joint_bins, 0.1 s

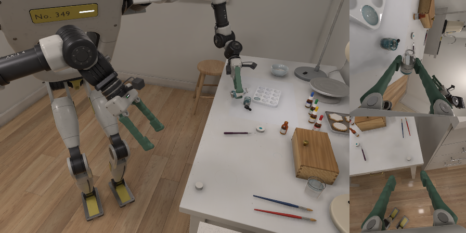R joints 110 6 -80 102 -72 -37 -52, 574 117 171, 44 44 -79, 71 -70 0, 75. L joints 57 100 -105 95 51 30 -20, 375 634 71, 78 -42 -46, 33 -34 88, 35. Torso joints 384. Camera 1101 -98 655, -71 39 -59, 48 88 1

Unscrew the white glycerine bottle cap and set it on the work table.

128 128 128 128 128 128 128 155 129 124 126 120 132 135 142 0 128
